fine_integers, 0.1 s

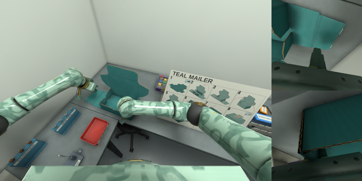R 432 0 23, 47 -18 -86, 38 92 1, 9. L 540 283 71, 38 -9 -92, 34 94 5, 0. Base. Head 0 50. Camera 125 1 564, 64 0 -77, 0 -100 0
43222,50,2340,5147,25646,-1207,908,54024,28285,7090,4891,26982,-309,0,0,0,0,3,8715

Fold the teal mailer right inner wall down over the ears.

40941,-3423,1785,5334,25400,-1473,0,54779,29995,3656,4830,27382,106,0,3,-10,-3,2,8712
